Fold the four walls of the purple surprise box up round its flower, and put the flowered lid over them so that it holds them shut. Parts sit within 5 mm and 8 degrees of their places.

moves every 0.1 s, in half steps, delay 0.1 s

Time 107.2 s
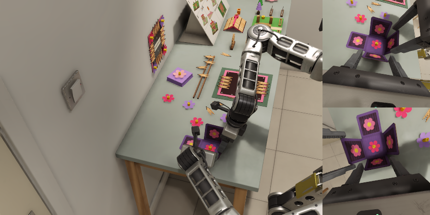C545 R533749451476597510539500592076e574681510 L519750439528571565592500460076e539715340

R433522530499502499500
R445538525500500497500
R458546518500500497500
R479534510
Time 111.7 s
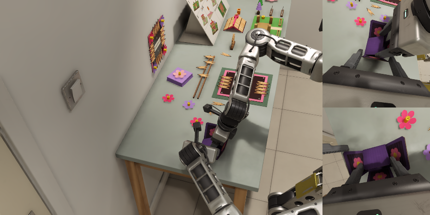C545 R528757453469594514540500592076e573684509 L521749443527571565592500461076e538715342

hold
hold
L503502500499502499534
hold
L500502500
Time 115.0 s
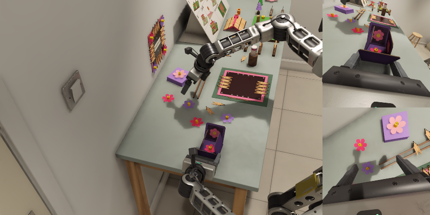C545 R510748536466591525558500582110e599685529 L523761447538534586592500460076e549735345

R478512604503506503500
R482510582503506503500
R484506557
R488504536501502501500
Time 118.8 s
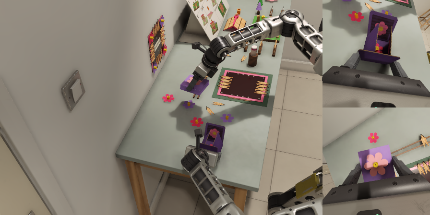C545 R517735510455589512549514586086e607681532 L524762449530567568592499460076e541722348

R533496385492490503500
R533498385493490504500
R531504386493490504500
R532508389492492503500e467496488
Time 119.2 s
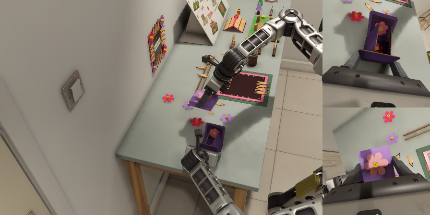C545 R524735486452588504543519588086e604680531 L524762449530567568592499460076e541722348

R528512402492492503500e466496487
R524514417494492503500e466496484
R518512440496494502500 L501500501
R512506462
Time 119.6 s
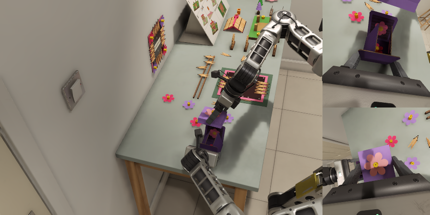C545 R529737468450587498538524590086e597679528 L524762449530567568592499460076e540722348

R505502480
R501502493
hold
hold
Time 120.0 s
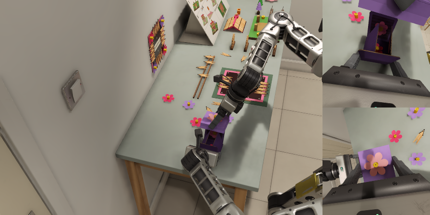C545 R530737465450587497537524589086e596679527 L524762449530567567592499460076e540722348

R499518501499500501500
R497536500
R497540497
R497530494
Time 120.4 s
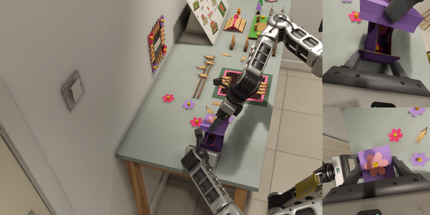C545 R530743465450586497537525589086e595682527 L524762449530567567592499460076e540722348

R497516489
R493506482
R485498469503502497500
R482496461506502497500
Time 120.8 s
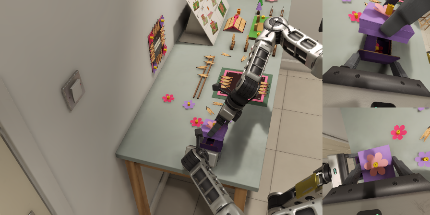C545 R528745461450587497538524589086e590683524 L524762449530567567592499460076e540722348

R484496462506500497500e454488467
R490500473504500498500e467488474
R494504483511500497500
R497506492517500494500
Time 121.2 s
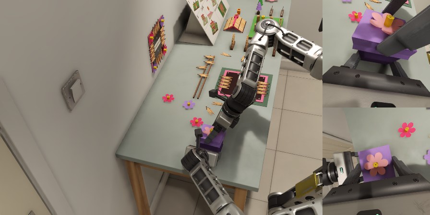C545 R525745455452588503539518590086e581681517 L524762449530567567592499460076e540722348

R498508496520500491500
R500508500520500491500
R500510500517500494500
R499510501513500495500
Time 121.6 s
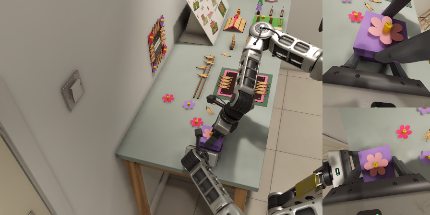C545 R525747454457589515539503592086e575680511 L524762449530567567592499460076e540722348

hold
hold
hold
L500500500500500500534
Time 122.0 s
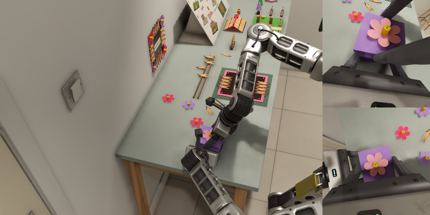C545 R525748454458589517539500592086e574680510 L524762449530567567592499460076e540722348

hold
hold
hold
R500502500
R500504500
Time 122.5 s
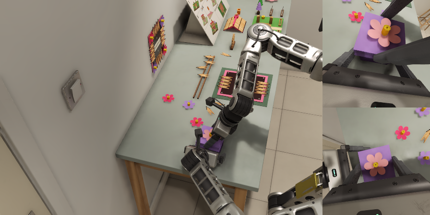C545 R525748454458589517539500592086e574680510 L524762449530567567592499460110e540722348

R500508500
R500508500
R500506500501500499523
hold
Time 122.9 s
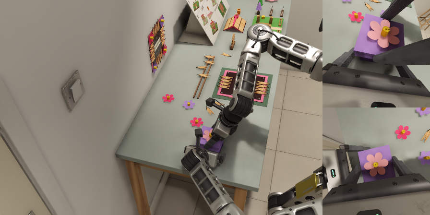C545 R525749454458589518539500592087e573680509 L524762449530567567592499460110e540722348

R500504500
hold
R503488500 L496490490
R504466498 L488476475
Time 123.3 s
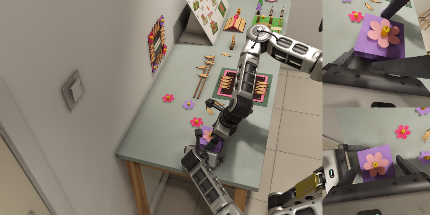C545 R525749454459589518539500592109e573680509 L524762449530567568592499460110e540722347

R513442507 L481454459
R523428525 L476436447
R531426546e553460543 L475422443
R537432560e569466552 L476414447
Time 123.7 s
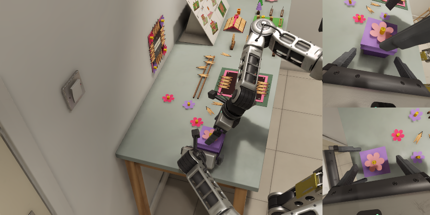C545 R529737458459589518539500592109e580673515 L519751439530567568592499460110e539716339

R538440564e576478554 L478414454
R535450561e573490548 L481422462
R527460550500500500500e562496537 L485436469
R521470536e546498524 L491454478
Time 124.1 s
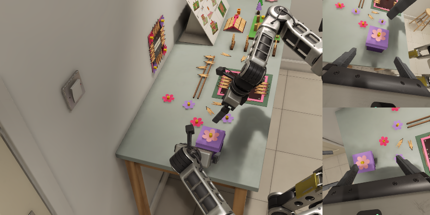C545 R537724471458589517539500592109e596670525 L515733430530567568592499460110e538708333

R513482524e529498514 L494472486
R507490513 L496486493
L497494497
R499500501
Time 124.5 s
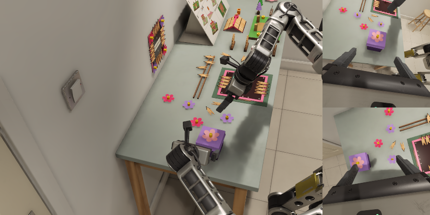C545 R539721476458589517539500592109e600670527 L514728427530567567592499460110e537706332

R499500501
hold
hold
hold
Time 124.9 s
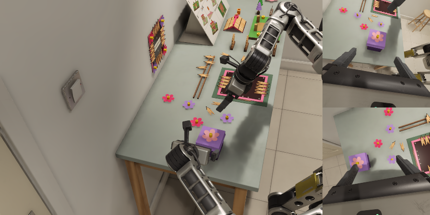C545 R539721476458589518539500592109e600670527 L514728427530567567592499460110e537706332

hold
hold
hold
hold
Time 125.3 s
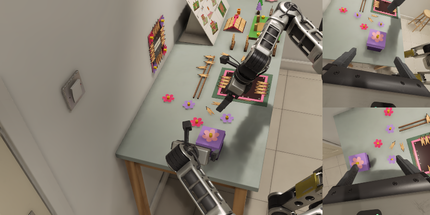C545 R539721476458589518539500592109e600670527 L514728427530567567592499460110e537706332

hold
hold
hold
hold
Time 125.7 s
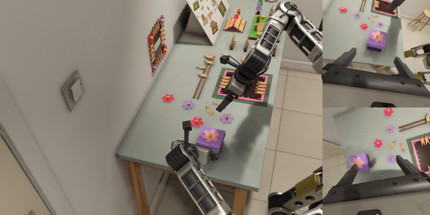C545 R539721476458589518539500592109e600670527 L514728427530567567592499460110e537706332

done
